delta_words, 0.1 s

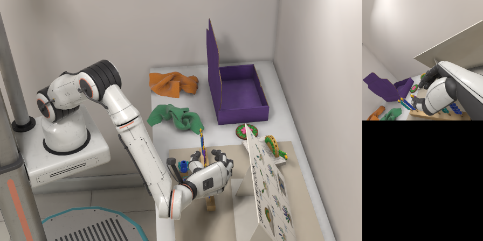R 47 1263 1318, -6 33 94, 100 -5 8, 40, tips 30 37 177, 30 93 178, 6 102 178, -17 103 172, -39 106 155. Base. Camera 1440, -2 64 77, 100 3 0

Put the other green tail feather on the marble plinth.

R left 1 down 14 near 1 cw 1 open 1t500499499l500500500 B500500500
